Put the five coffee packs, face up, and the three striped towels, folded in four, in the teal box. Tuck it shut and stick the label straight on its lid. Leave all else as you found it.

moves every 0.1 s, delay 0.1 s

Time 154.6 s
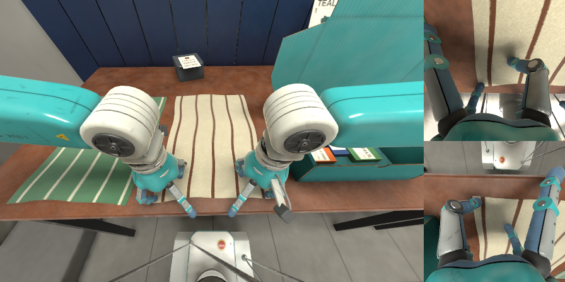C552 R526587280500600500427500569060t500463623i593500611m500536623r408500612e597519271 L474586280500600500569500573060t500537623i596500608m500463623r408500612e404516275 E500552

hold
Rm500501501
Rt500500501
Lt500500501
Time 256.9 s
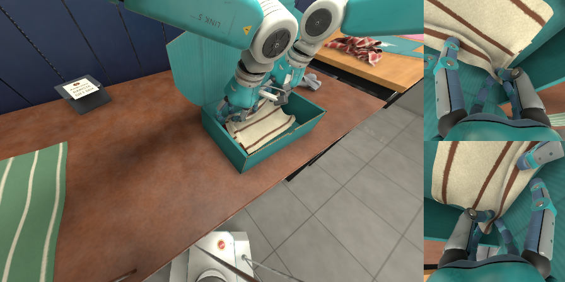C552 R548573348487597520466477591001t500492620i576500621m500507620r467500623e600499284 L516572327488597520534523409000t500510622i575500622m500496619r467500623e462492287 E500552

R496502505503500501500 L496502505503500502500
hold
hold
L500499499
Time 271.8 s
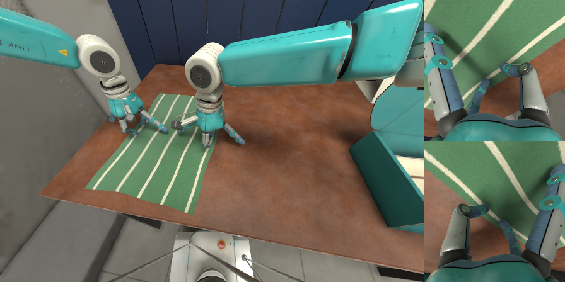C552 R499588315500600500523500597029t500479623i596500609m500522623r403500608e559510284 L441586330500600500476500403030t500522623i596500609m500479623r404500609e397495286 E500552

Lm500499501
hold
Rt500499501
hold
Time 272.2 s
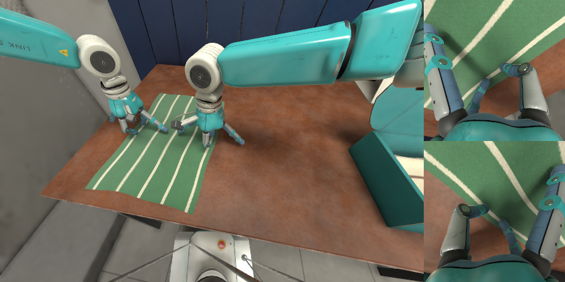C552 R499588315500600499523500597029t500479623i596500609m500521623r403500608e559510284 L441586330500600500476500403029t500522623i596500609m500479623r404500609e398495286 E500552

Lm500498501
Rt500504501m500496501 Lt500496501m500504501
R500502500m500496500 Lt500496500
R501502500501500500500t500505500m500495500 Lt500495500m500504500
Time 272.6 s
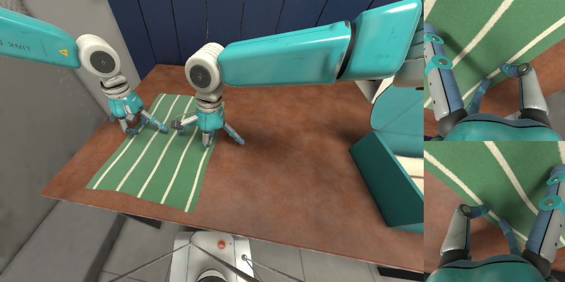C552 R499588315500600499523501597024t500482623i596500609m500519623r403500608e559510284 L441586330500600501476501403024t500519623i596500609m500481623r404500609e398495286 E500552

R501502500t500505500m500495500 Lt500495500m500505500
Rt500505500m500495500 Lt500495500m500505500
Rt500504500m500495500 L499501498t500495500
R501502499500500500500t500504500m500495500 Lt500495500m500504500
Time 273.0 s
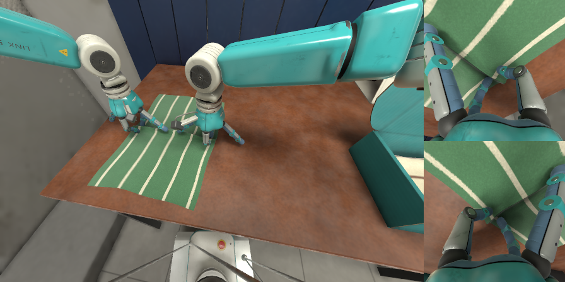C552 R499588315500600500523500597012t500488623i596500609m500514623r403500608e560510284 L441586330500600500476500403013t500513623i596500609m500487623r404500609e397495286 E500552

Rt500504500m500495500 L500502499t500496500m500504500
Rm500496500 Lt500496500m500504500
Rt500503501m500496501 Lt500496501m500504501
Rt500503501m500496501 Lt500496501m500504501
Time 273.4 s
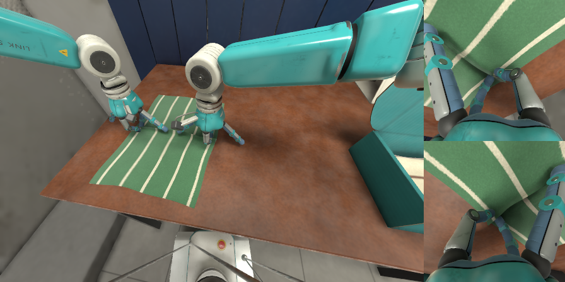C552 R499588315500600500523500597003t500492623i596500609m500509623r403500608e560510284 L441586330500600500476500403003t500507623i596500609m500491623r404500609e398495286 E500552

Rt500504500m500497500 Lt500496500m500504500
Rt500504498m500494497 Lt500500499m500506500
Rt500510494i497500503m500484491r503500502 Lt500493496m500510495r501500501
R500502500t500516490i495500504m500477485r505500505 L499502498t500486492i497500503m500518489r505500504
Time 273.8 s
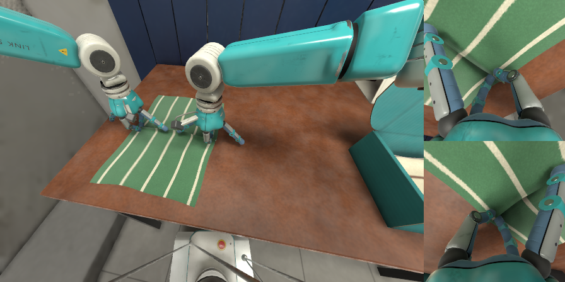C552 R499588315500600500523500597001t500494623i596500609m500508623r404500609e560510284 L441586330500600501476501403000t500508624i596500609m500494624r404500609e398495286 E500552

Rt500517489i495500504m500475483r505500504 Lt500481488i494500505m500523483
Ri495500504r505500504 Li494500505r505500504
Ri495500504r505500504 Li494500504r505500504
Ri495500504r505500504 Li495500504r505500504
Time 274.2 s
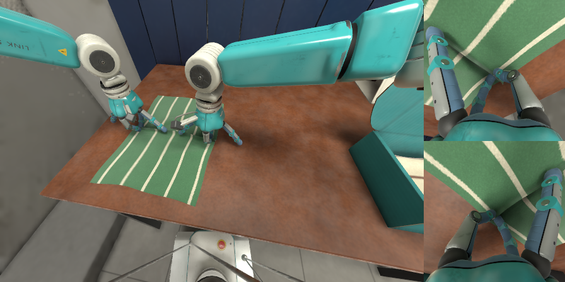C552 R499588315500600500523500597000t500494623i590500614m500507623r410500614e560510284 L441586330500600501476501403000t500507624i590500614m500494623r410500613e397495286 E500552

Ri494500504r506500504 Li494500504r506500504
Ri495500503r506500504 Li494500504r506500504
R501502500 L499502499r506500504
Ri496500502r504500502 Li496500502r506500503
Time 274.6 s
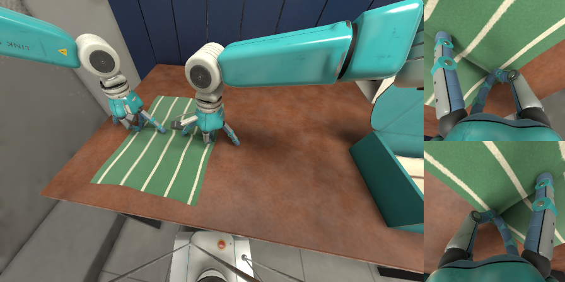C552 R499588315500600500523500597000t500494623i583500618m500507623r416500618e560510284 L441586330500600500476501403000t500507624i584500618m500494623r416500618e397495286 E500552

Ri496500502 Li496500502
Ri495500502r503500501 Lr503500502
Ri496500502r503500502 Li496500502r504500502
Ri496500502r504500502
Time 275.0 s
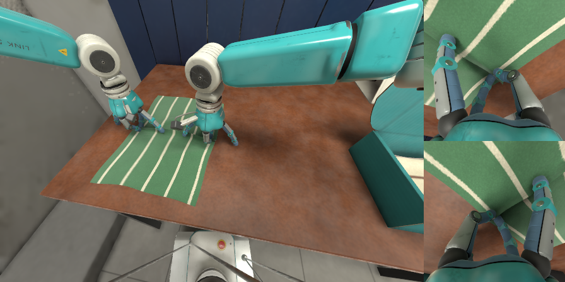C552 R499588315500600500523500597000t500494623i578500620m500507623r420500620e560510284 L441586330500600500476500403000t500507624i580500620m500494623r421500621e397495286 E500552

Li497500501r501500500
Ri498500501r501500500 Li497500501r501500500
Rr501500500 Lr501500500
Rr501500500
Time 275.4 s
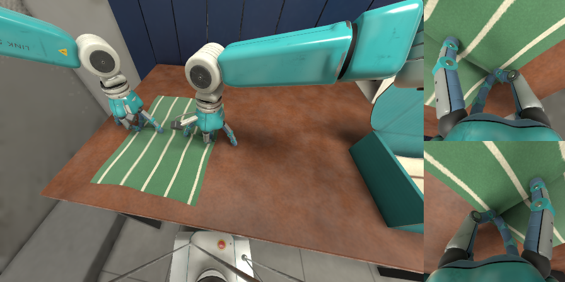C552 R499588315500600500523500597000t500494623i576500622m500507623r423500621e560510284 L441586330500600500476500403000t500507624i576500622m500494623r424500622e397495286 E500552

hold
hold
hold
R501496500 L499497499
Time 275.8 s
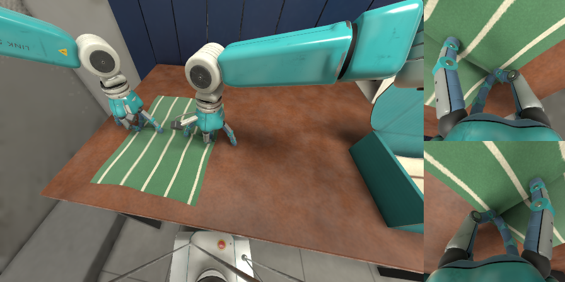C552 R499588315500600500523500597000t500494623i576500622m500507623r424500622e560510284 L441586330500600500476500403000t500507624i576500622m500494623r425500622e397495286 E500552

R501491500 L500492499
R501484501500501500500 L501484500
R502478501 L501478500
R503473502 L502474501499500500500
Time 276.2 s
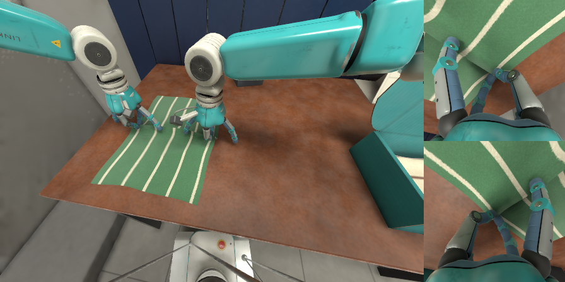C552 R499582315500600500524500597000t500495623i576500622m500507623r424500622e562508285 L441580330500600500476500403000t500507624i576500622m500494623r425500622e395491286 E500552

R503471503500501500500 L503472503
R505471504 L504471505500501500500
R506471505 L506471506
R508472506500501500500 L508472507
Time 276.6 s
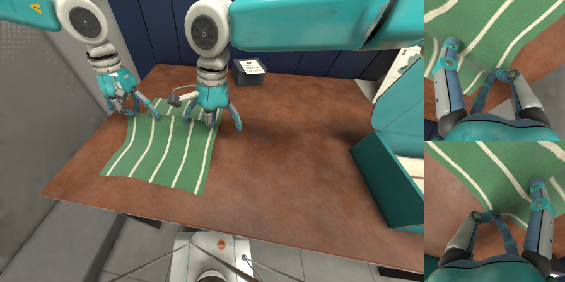C552 R501569318500600500525500597000t500495623i576500622m500507623r424500622e567503288 L443568332500600500475500403000t500507624i576500622m500494623r425500622e394484287 E500552

R510473507 L510473509500501500500
R511475509e509485508 L511475511
R511475509 L511475512
R511475509500501500500 L512475512500501500500
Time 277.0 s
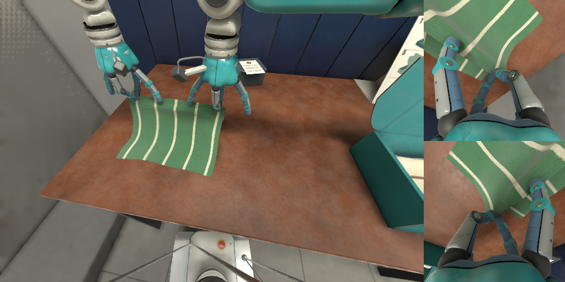C552 R506558322500600500526500597000t500495623i576500622m500507623r424500622e571497291 L448557337500600500475500403000t500507624i576500622m500494623r425500622e398479290 E500552

R512476509 L513476512
R512476510 L513476513500501500500
R512476511500501499500 L513476513
R513477511 L513477513500501500500
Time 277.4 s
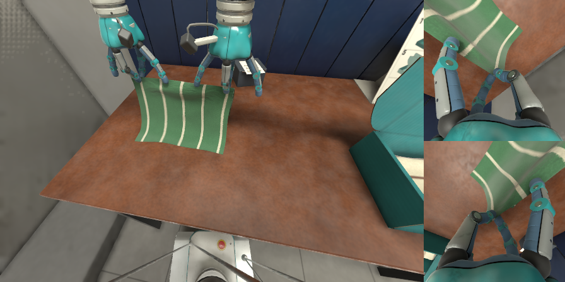C552 R511548327500600500527500596000t500495623i576500622m500507623r424500622e575492293 L454547343500600499473500404000t500507624i576500622m500494623r425500622e404475293 E500552

R513477511500501500500 L513478513
R514478511500502500500 L514478514500501500500
R513479511 L514479515500502500500
R512482511500501500500 L513482513
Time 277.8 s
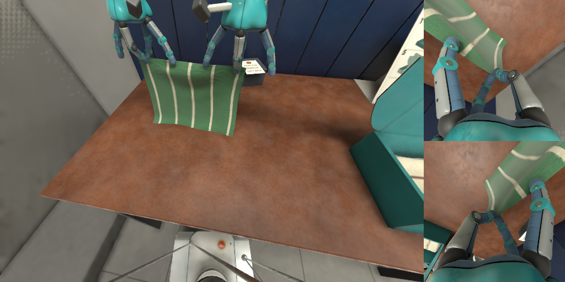C552 R517539332500600500529500596000t500495623i576500622m500507623r424500622e579487295 L460538349500600499471499404000t500507624i576500622m500494623r425500622e412471296 E500552

R510485509500501500500t500515490 L511485511
R508488506 L508488508501501500500
R506491504 L506492505
L503495503
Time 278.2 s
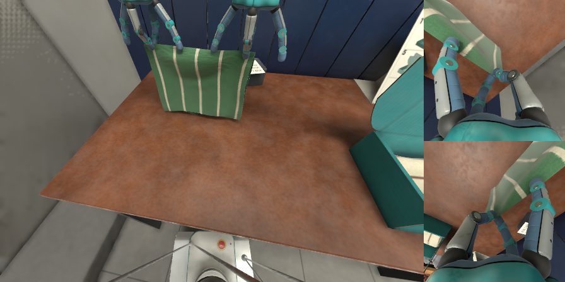C552 R521534336500600500530500595000t500496622i576500622m500507623r424500622e581484295 L464534353500600500470500405000t500507624i576500622m500494623r425500622e418469298 E500552

R501498500
hold
hold
hold
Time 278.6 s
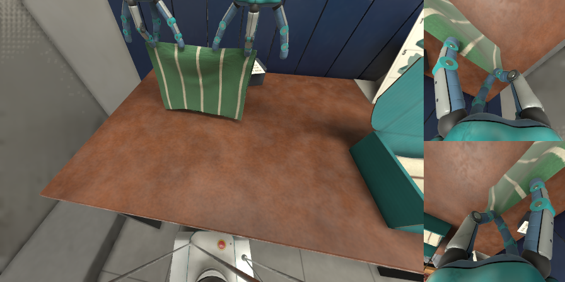C552 R521534336500600500530500595000t500496622i576500622m500507623r424500622e581484295 L464533354500600500470500405000t500507624i576500622m500494623r425500622e419469298 E500552

hold
hold
hold
hold
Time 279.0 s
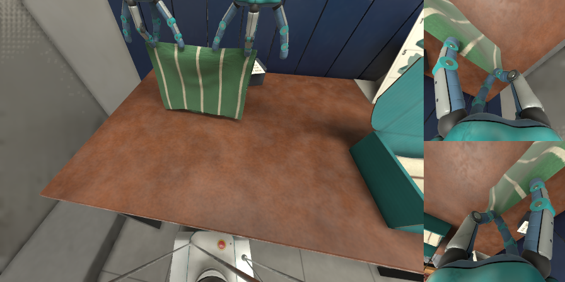C552 R521534336500600500530500595000t500496622i576500622m500507623r424500622e581484295 L464533354500600500470500405000t500507624i576500622m500494623r425500622e419469298 E500552

hold
hold
hold
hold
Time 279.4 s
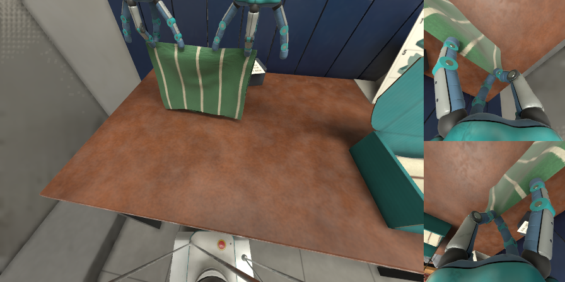C552 R521534336500600500530500595000t500496622i576500622m500507623r424500622e581484295 L464533354500600500470500405000t500507624i576500622m500494623r425500622e419469298 E500552

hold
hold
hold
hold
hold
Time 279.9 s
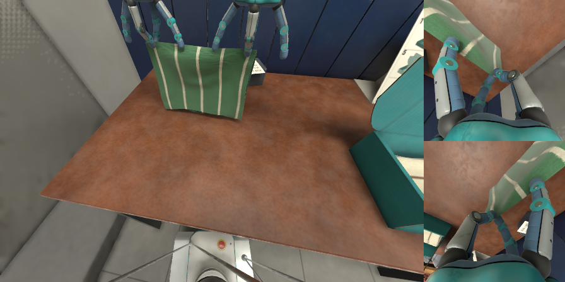C552 R521534336500600500530500595000t500496622i576500622m500507623r424500622e581484295 L464533354500600500470500405000t500507624i576500622m500494623r425500622e419469298 E500552

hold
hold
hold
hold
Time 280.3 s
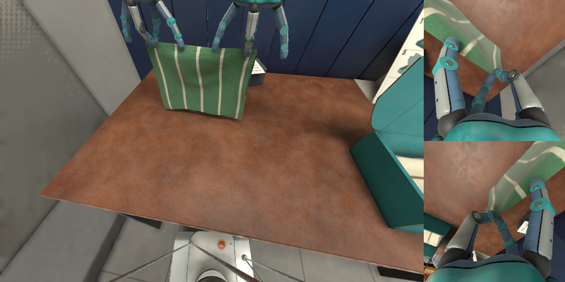C552 R521534336500600500530500595000t500496622i576500622m500507623r424500622e581484295 L464533354500600500470500405000t500507624i576500622m500494623r425500622e419469298 E500552

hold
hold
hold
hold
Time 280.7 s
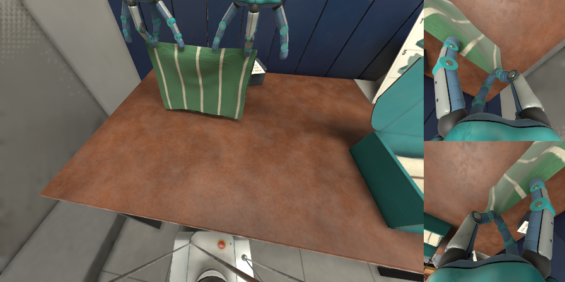C552 R521534336500600500530500595000t500496622i576500622m500507623r424500622e581484295 L464533354500600500470500405000t500507624i576500622m500494623r425500622e419469298 E500552

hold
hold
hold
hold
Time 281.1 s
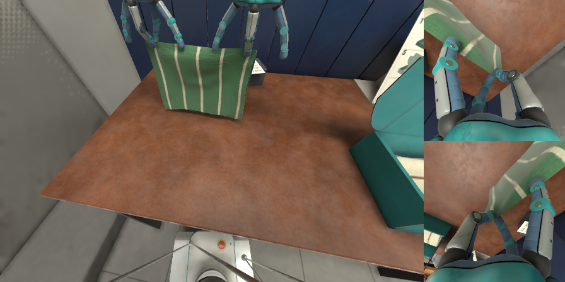C552 R521534336500600500530500595000t500496622i576500622m500507623r424500622e581484295 L464533354500600500470500405000t500507624i576500622m500494623r425500622e419469298 E500552

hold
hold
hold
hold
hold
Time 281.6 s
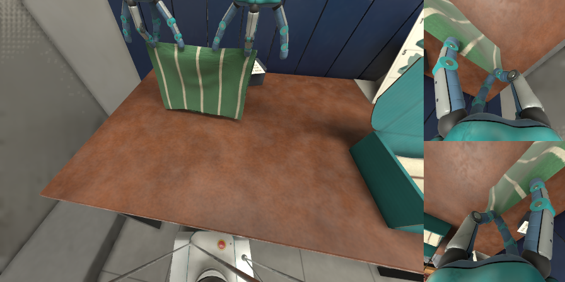C552 R521534336500600500530500595000t500496622i576500622m500507623r424500622e581484295 L464533354500600500470500405000t500507624i576500622m500494623r425500622e419469298 E500552

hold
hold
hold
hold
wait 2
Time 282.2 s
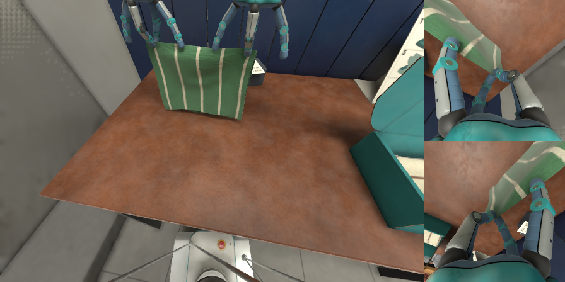C552 R521534336500600500530500595000t500496622i576500622m500507623r424500622e581484295 L464533354500600500470500405000t500507624i576500622m500494623r425500622e419469298 E500552

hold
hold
R499502496 L499502496
R498506494 L498506494
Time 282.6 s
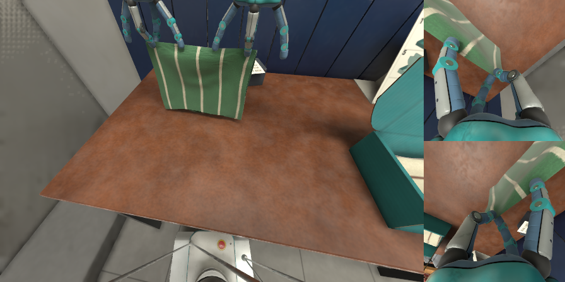C552 R521535335500600500530500595000t500496622i576500622m500507623r424500622e581484295 L464534353500600500470500405000t500507624i576500622m500494623r425500622e418469298 E500552

R498510492501500500500 L497509492
R497512490 L497512490
R497515487501501500500 L496515487501500500500
R496518485 L495517485502500499500
